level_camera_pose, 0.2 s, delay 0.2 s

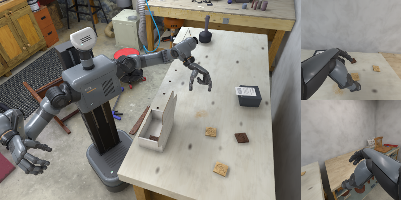R -438 685 423, 75 66 4, 26 -24 -94, 66, tips 17 5 124, 27 88 125, 6 88 125, -16 89 121. L 209 724 817, -8 76 -64, -100 -4 8, 50, tips 17 -1 124, 28 -92 125, 6 -44 75, -13 -40 67. Base. Camera 984, -4 70 72, 100 6 0
R390671356575566504526476406066t500500500i500500500m500500500r500500500 L552681454492576436400496508050t500500500i500500500m500500500r500500500 B500500500

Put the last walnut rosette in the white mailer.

R391671356575566504526476406066m500499500 L572697447497575434400494498051m500500499
